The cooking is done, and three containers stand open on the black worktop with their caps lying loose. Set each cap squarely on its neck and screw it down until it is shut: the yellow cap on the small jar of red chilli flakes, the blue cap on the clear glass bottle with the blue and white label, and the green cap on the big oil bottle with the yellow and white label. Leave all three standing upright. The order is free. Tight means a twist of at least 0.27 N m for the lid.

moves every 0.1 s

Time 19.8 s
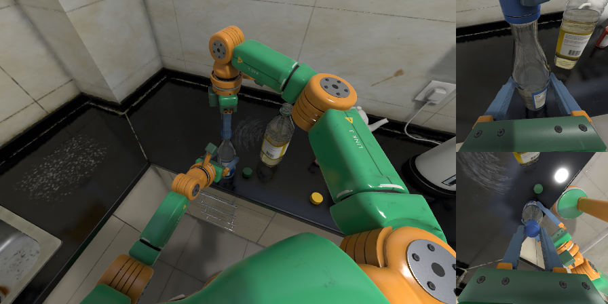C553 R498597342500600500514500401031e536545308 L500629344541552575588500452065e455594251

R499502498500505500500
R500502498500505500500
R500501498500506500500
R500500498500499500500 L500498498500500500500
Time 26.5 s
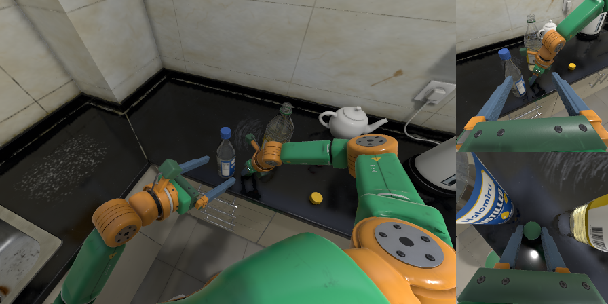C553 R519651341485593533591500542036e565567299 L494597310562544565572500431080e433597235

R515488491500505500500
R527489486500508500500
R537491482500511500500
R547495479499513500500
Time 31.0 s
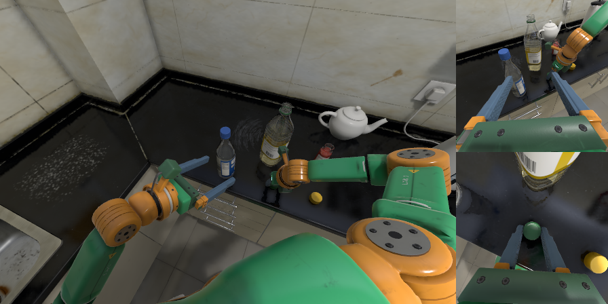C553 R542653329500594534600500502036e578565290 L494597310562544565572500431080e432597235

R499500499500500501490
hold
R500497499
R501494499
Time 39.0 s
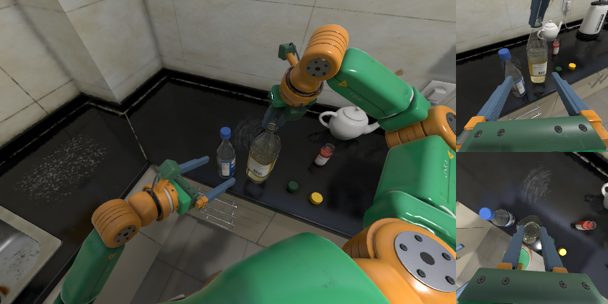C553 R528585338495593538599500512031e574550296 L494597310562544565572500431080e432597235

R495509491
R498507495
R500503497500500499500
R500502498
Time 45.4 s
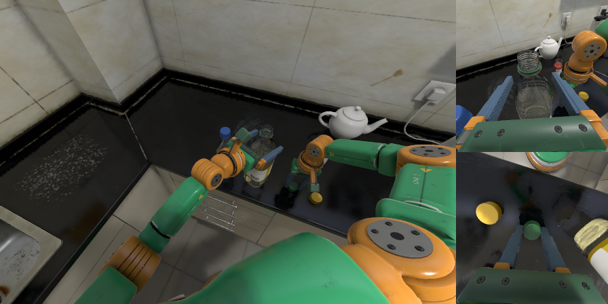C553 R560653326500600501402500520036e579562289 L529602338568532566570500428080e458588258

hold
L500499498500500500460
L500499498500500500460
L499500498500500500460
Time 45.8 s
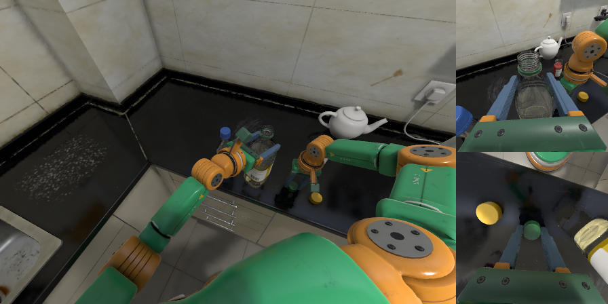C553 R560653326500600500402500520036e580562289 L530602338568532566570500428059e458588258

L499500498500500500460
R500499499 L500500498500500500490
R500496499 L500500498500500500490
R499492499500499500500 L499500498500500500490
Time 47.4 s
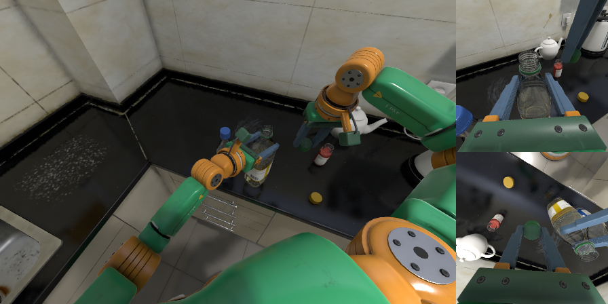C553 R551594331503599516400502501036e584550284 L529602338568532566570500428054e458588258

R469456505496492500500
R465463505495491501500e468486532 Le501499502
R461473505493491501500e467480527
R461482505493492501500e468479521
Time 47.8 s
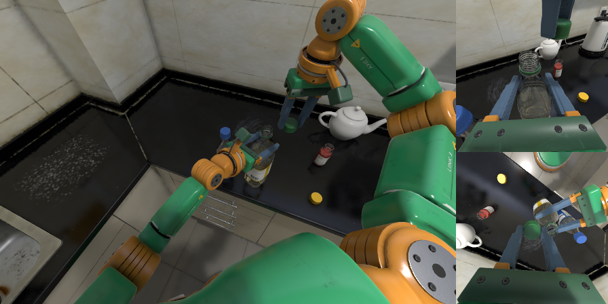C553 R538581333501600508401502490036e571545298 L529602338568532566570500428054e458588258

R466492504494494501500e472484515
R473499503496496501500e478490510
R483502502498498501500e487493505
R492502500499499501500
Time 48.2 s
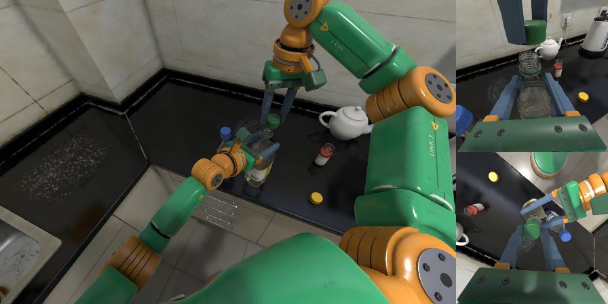C553 R527579336501600501401501483036e562539302 L530601338568532566570500428054e458588258

hold
R499500498
hold
hold
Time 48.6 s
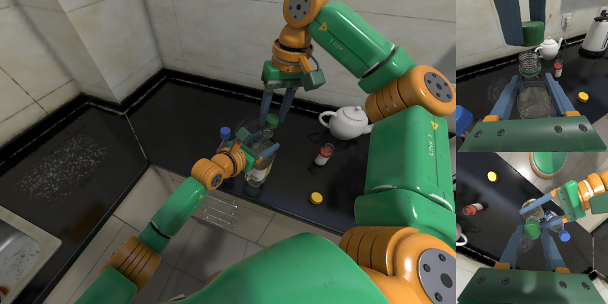C553 R527580336500600500401500483036e561539302 L530601338568532566570500428054e458588258

hold
hold
R500500497
hold
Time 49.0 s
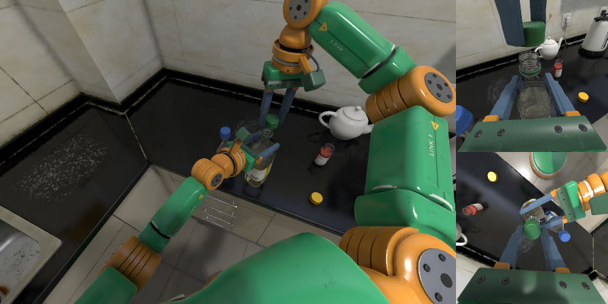C553 R527580335500600500401500483036e562539302 L530601338568532566570500428054e458588258

R499500498
hold
hold
R499502499
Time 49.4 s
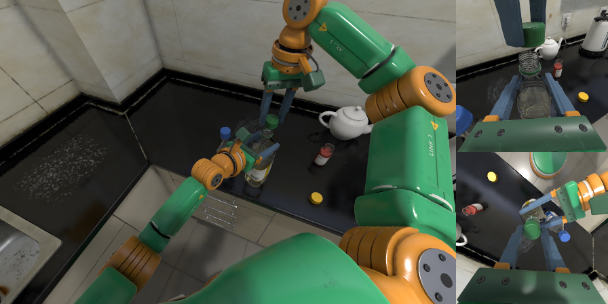C553 R527580335500600500401500483036e562539302 L530601338568532566570500428054e458588258

R498504499
R497505500e499498500
R497504500e499497500
R498502499
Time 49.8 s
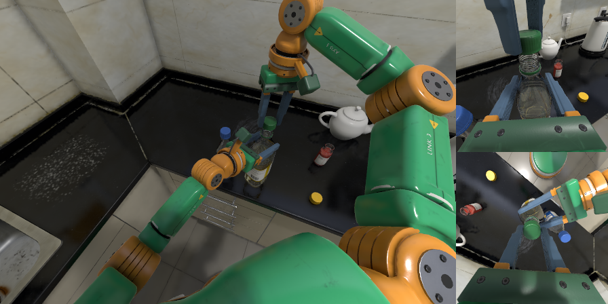C553 R526582336500600500401500483036e561539302 L530601338568532566570500428054e458588258

hold
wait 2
R500500499
R499501500
R499503500
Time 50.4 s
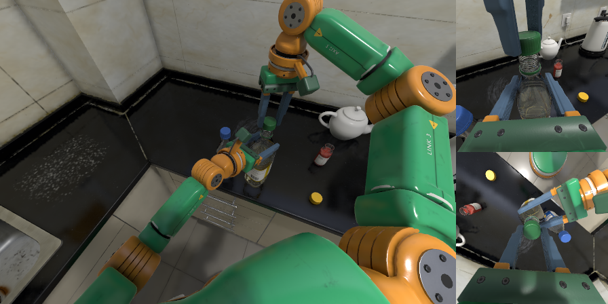C553 R526582336500600500401500483036e561539303 L530601338568532566570500428054e458588258

R499505499
R500505498
R500505498
R500505498
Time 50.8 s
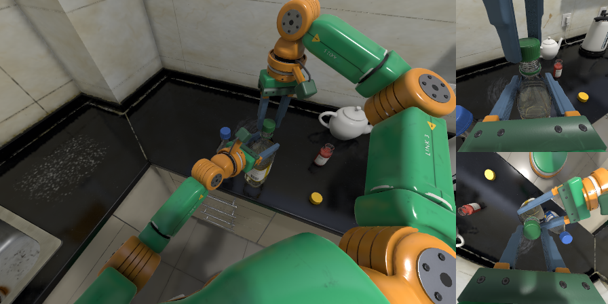C553 R526585336500600500401500483036e562540303 L530601338568532566570500428054e458588258

R500500498 L499499498500500500500
hold
R499500500
hold
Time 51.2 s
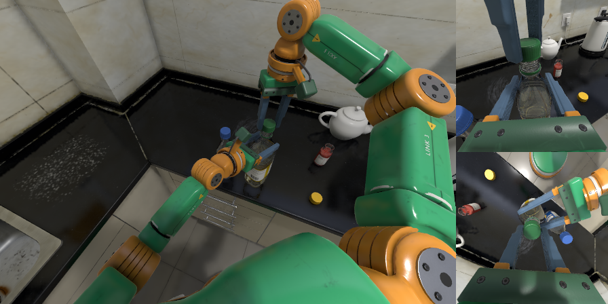C553 R526585336500600500401500483036e562540303 L529601338568532566570500428054e458588258

hold
hold
R499497498
R499495498
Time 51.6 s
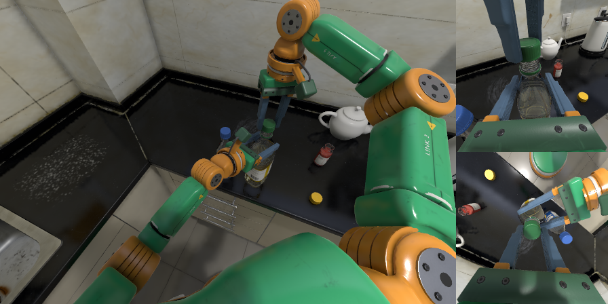C553 R526584336500600500401500483036e562540303 L529601338568532566570500428054e458588258

R500494498
R500495498
hold
R499499498
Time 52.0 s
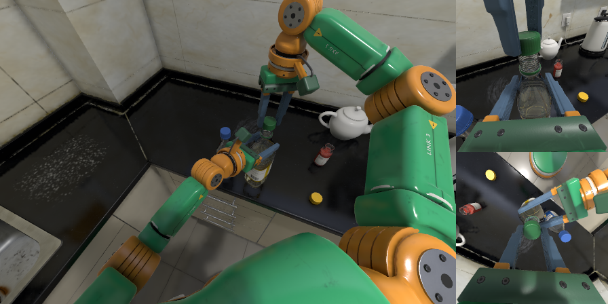C553 R526582336500600500401500483036e561539302 L529601338568532566570500428054e458588257

R499499498
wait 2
R499501498
R499503498
R499504498
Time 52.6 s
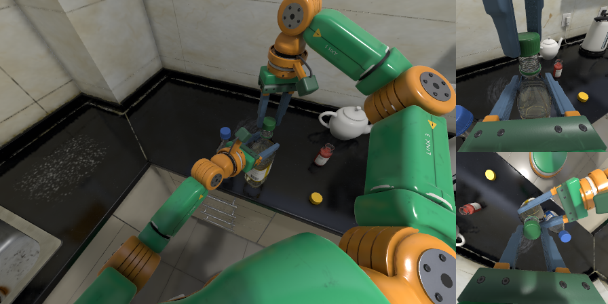C553 R525583336500600500401500483036e561539302 L529601338568532566570500428054e458588257

R499505497
R500505497
R500505498
R499505498
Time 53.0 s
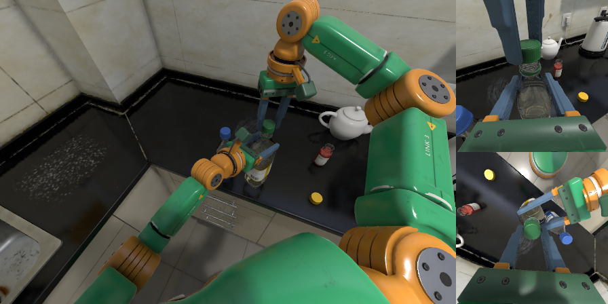C553 R526585336500600500401500483036e562540302 L529601338568532566570500428054e458588257

R499505498
R499505498
R499505498
R499505499 L500500497
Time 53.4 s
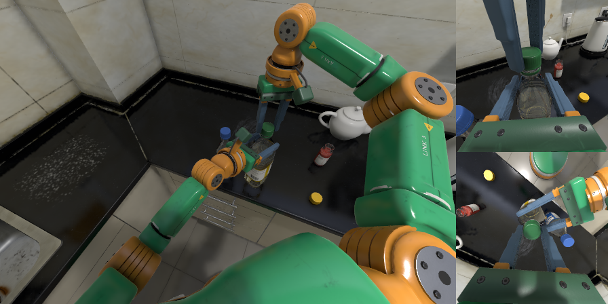C553 R526587336501600500401501483036e562541303 L529601338568532567570500429054e458588257

R499499499500500500500 L499499498500500500500
R499499499500500501500
hold
hold
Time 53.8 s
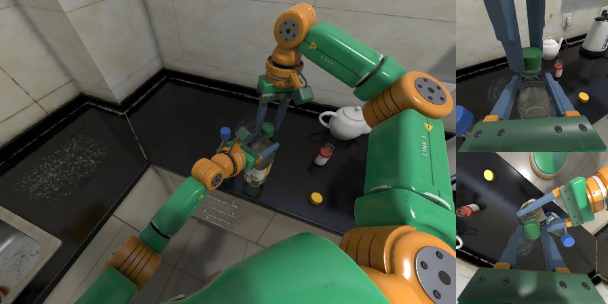C553 R526587336501600500401501483035e562541303 L529601338568532566570500429053e458588257

hold
hold
R499499499500501501500
R499501499500507501500
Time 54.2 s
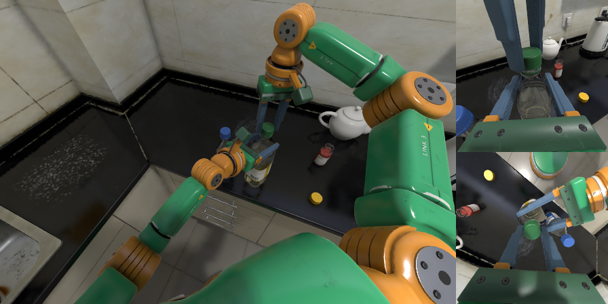C553 R526587336501600500401501484035e562541303 L529601338568532566570500429053e458588257

R499502499500516501500
R499503499500527501500
R499503499500537502500
R499502499499547502500
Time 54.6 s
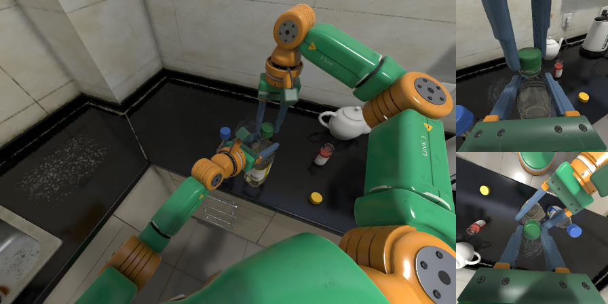C553 R526588336501600500402501520035e562541303 L529601339568532567570500429053e458588258

R499502500499554502500
R499502500499556502500
R499502499499556502500
R498502500499557501500
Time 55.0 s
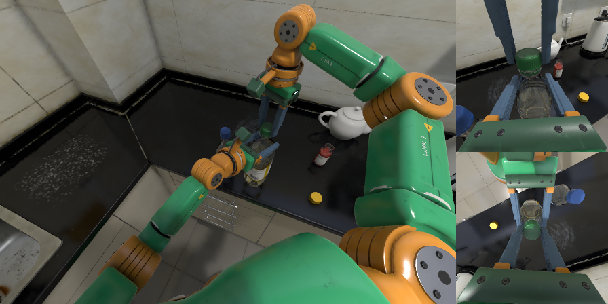C553 R526588336501600500446500584035e562541303 L529601339568532567570500429053e458588258

R498502500499557501500
R499502500499557501500
R499502499499557501500 L500500498
R499502499499557501500
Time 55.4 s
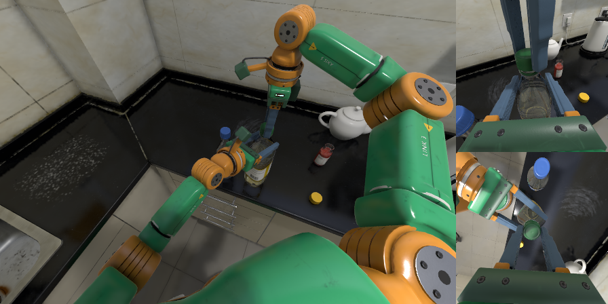C553 R526588336501600500526499597035e562541303 L529601339568532567570500429053e458588258

R499502499499557501500
R499502500498557502500
R498502500498557502500
R498502499498557502500
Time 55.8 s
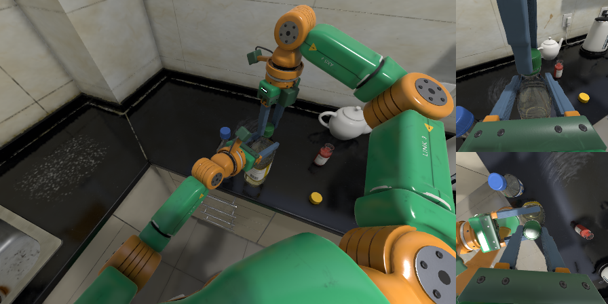C553 R526588336501600501589499546035e562541303 L529601339568531567570500429053e458588258

R498502499498556502500
R498502499498556502500
R498502499499557502500
R498502500499557502500
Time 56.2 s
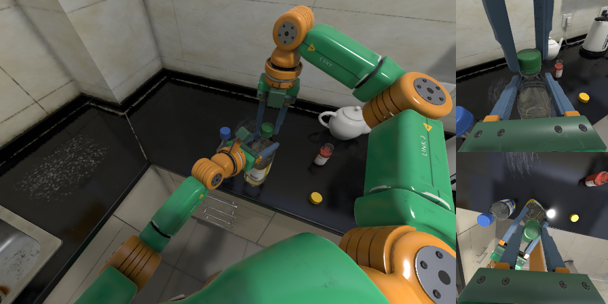C553 R526588336502600500594499466035e562541303 L529601339568531567570500429053e458588258

R498502500499555502500
R499501500499550502500
R499502500500543502500
R499502500500534502500
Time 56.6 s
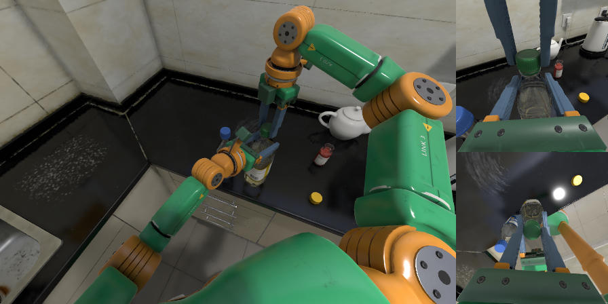C553 R526588336501600500553499415035e562541303 L530601339568531567570500429053e458588258

R499502500500526501500
R499502500500521501500
R500502500500516501500
R500502500500511501500
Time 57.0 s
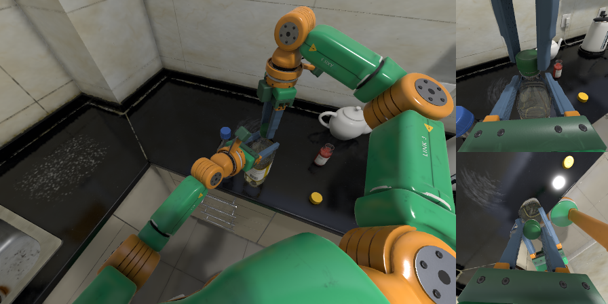C553 R526588336500600500520500402035e563542303 L530601339568531566569500428053e458588258

R500502500500508500500
R500502500501506500500
R500502500501505500500
R500502500500506500500
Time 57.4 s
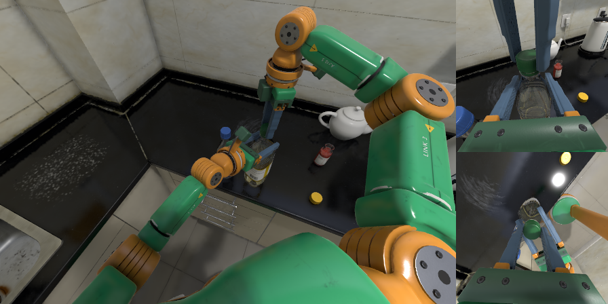C553 R526588336500600500513500401035e563542303 L530601339568531566569500428053e458588259

R500502500500506500500
R500502500500505500500
R500502500500505500500
R500502500500505500500
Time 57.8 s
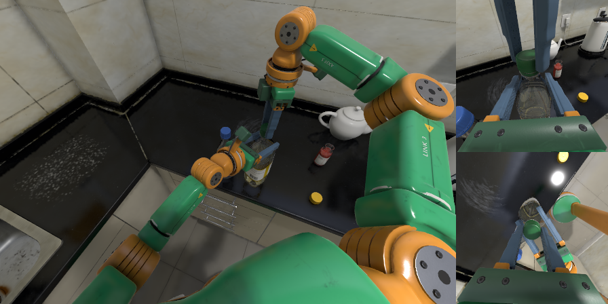C553 R526588336500600500509500400035e563542303 L530601339568531566569500428053e458588259

R500500499500500500500 L500500499500500500500
hold
L499500498500500500490
hold
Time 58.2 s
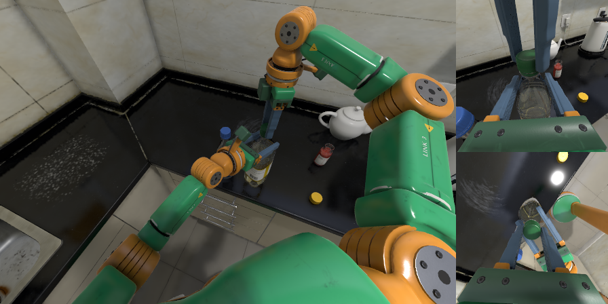C553 R526588336500600500508500400035e563542303 L530601339569531566569500428053e458588258

hold
R500499498 L500500498500500500528
R500498498
hold
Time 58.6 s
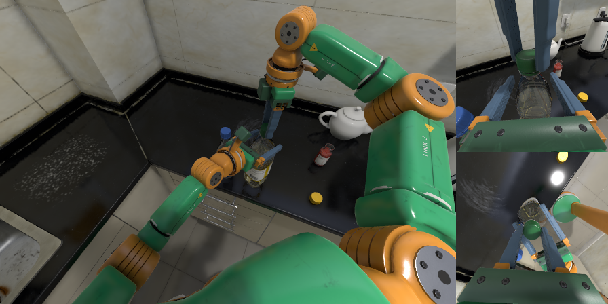C553 R526588336500600500508500400035e563542302 L530601338569531566569499428080e458588258

L499498497
L496497495
R499498498 L494496492
L490494488
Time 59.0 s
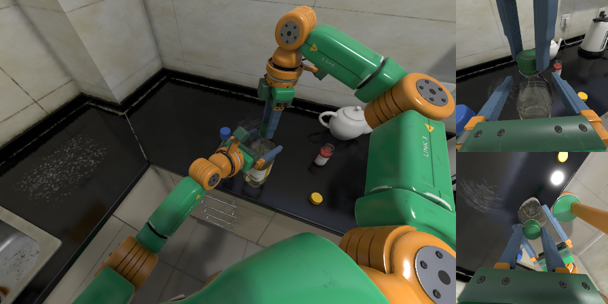C553 R525588336500600499508499400035e563542302 L528600337569531566569499428080e456589257

L485492484
L481493479
L478496475500501501500
R499496498 L477505471498501503500
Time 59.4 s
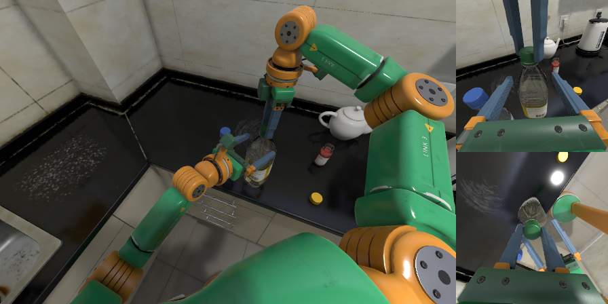C553 R525588336500600499508499400035e563542302 L521598329568532566569500428080e449593251

R500493498501500500500 L476515468497502504495
R503491500 L474525465496502504500
R507489503501502500500 L474531464496502505497
R513489509501504499500 L477531467496503505500
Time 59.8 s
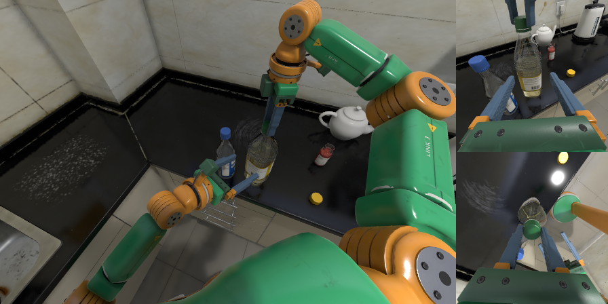C553 R527586337499600500507500400035e563541302 L510607316568539562568500426072e438598240

R520489514501505499500 L481527472496503504500
R526493520501506499500 L487519480497502503500
R530496523501507500500 L492512488498501502500
R530499522502507499500 L496506493
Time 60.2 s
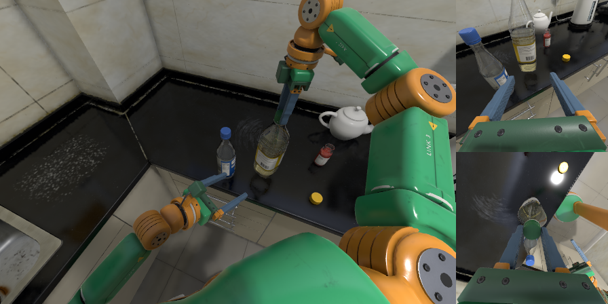C553 R538584345499600499498499400035e562540302 L504615308567544559566500425072e432598233

R527501519502507499500
R520503514501506499500
R513505509501504499500
R506505503
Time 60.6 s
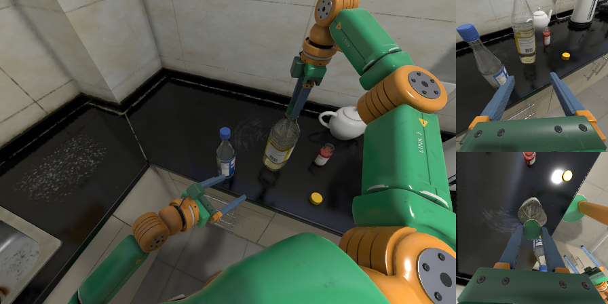C553 R547586352499600499490499401035e559540303 L504616307567545559566500425072e431598232

R502504500
R500502497
hold
hold
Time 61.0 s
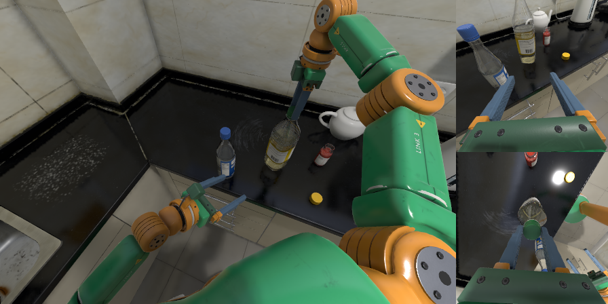C553 R548588353500600500490500401035e559541303 L504616307567545559566500425072e431598232

hold
hold
hold
R499497495
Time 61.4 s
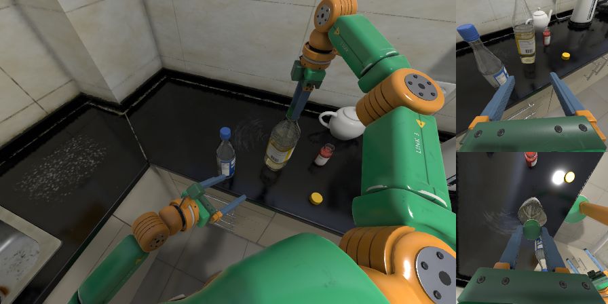C553 R548588353500600500490500401035e559541303 L504616307567545559566500425072e431598232

hold
hold
hold
hold
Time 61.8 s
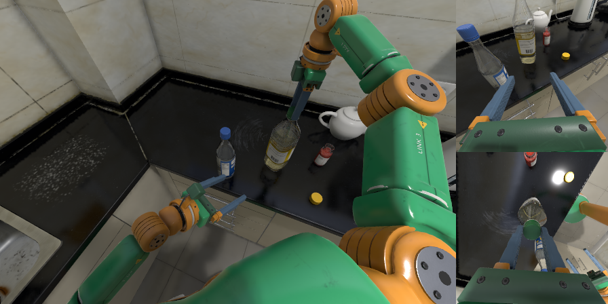C553 R547588352500600500490500401035e560541303 L504616307567545559566500424072e431598232

R498498497
R498499497
R499500497
R499497497
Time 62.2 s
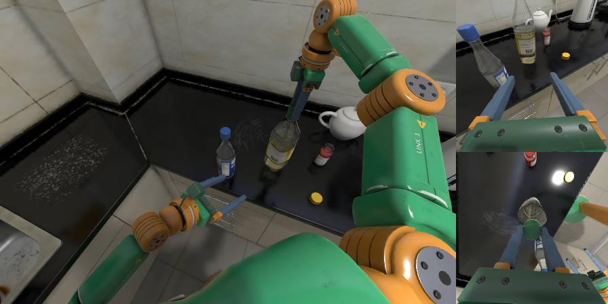C553 R547588353500600500490500401035e560541304 L504616307567545559566500425072e432598232

hold
hold
hold
hold
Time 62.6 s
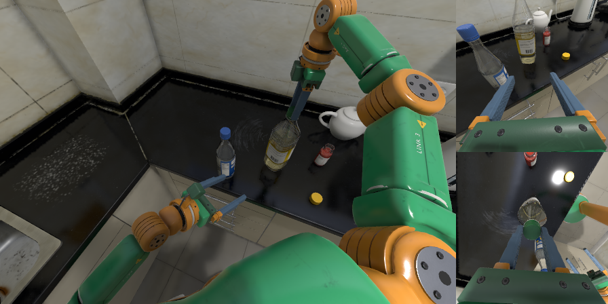C553 R547588352500600500490500401035e560541303 L504616307567545559566500424072e431598232

hold
R500498497
R500499497
hold
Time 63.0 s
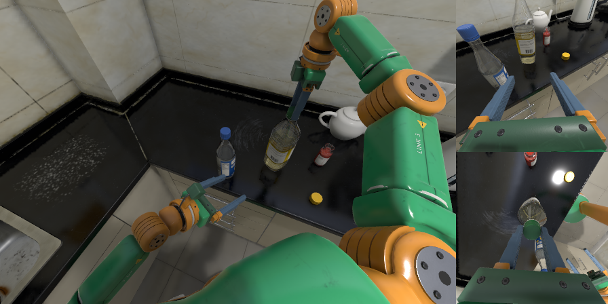C553 R547588352500600500490500401035e560541303 L504616307567545559566500425072e432598232

R499502497500500500522
hold
R500501498
hold
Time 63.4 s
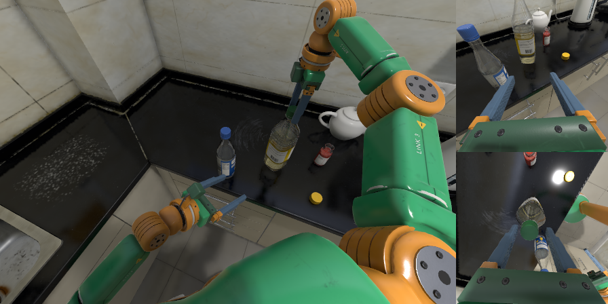C553 R547589353500600500490500401057e560541304 L504616307567545559566500424072e432598233

hold
hold
hold
R499496498
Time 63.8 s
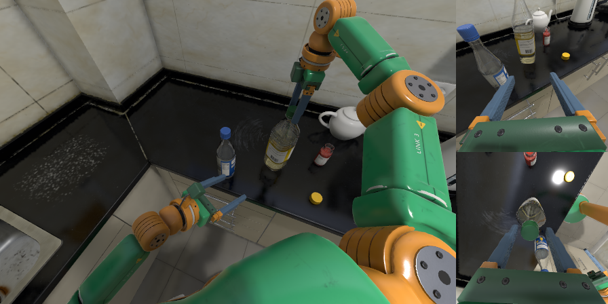C553 R547589353500600500490500401057e560541304 L504616307567545559566500424072e432598233

R500492498
R503487498501498499500
R507484497502495499500
R515485497505489498500
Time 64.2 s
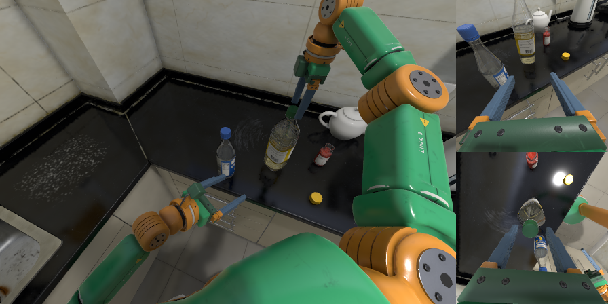C553 R549584353500600501493501400057e560539303 L504616307567545559566500424072e432598233

R525489497507483497503
R537498497509476495500
R545509497510470492500
R547519497510467489500
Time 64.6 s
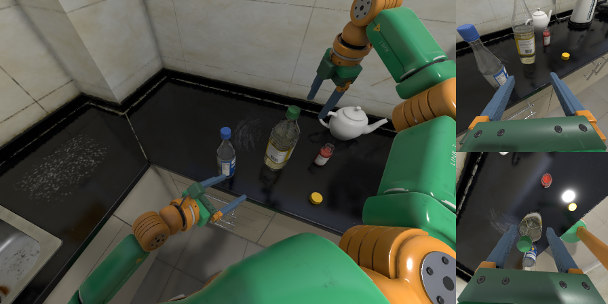C553 R564583352504599514528512405060e572541296 L504616307568545558565500424072e432598233

R546526497509467487504
R543532497506467486500
R540535497504468486500
R533534497503473487500
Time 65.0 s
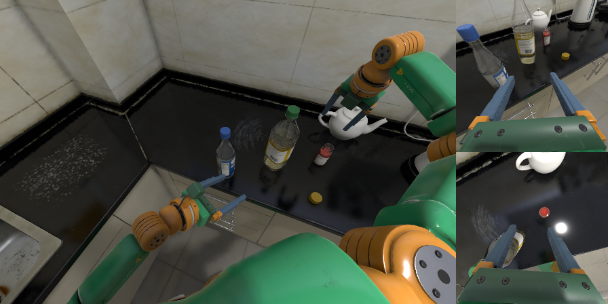C553 R583597352512596526572510431064e583548286 L504616307568545559566500424072e431598233

R525529498501478489500
R517521498500484492500
R510513498500490495503
R504505498500495497500
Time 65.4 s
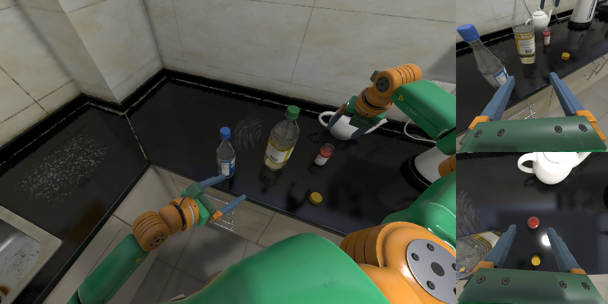C553 R591607352516594530588501452067e586550282 L504616307567545559566500424072e431598233

hold
hold
hold
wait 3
R499500499
